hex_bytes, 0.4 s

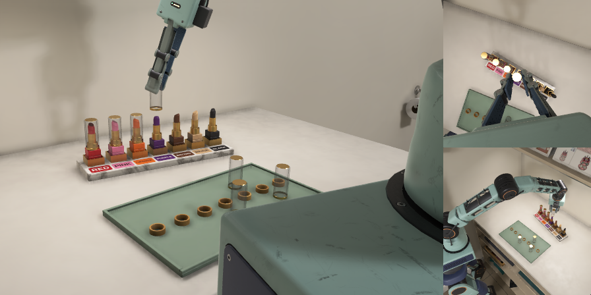R -118 163 834, -33 94 8, 22 0 97, 24. Camera 328, 1 34 94, 100 -4 0

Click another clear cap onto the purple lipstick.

7B980689F800800800D94
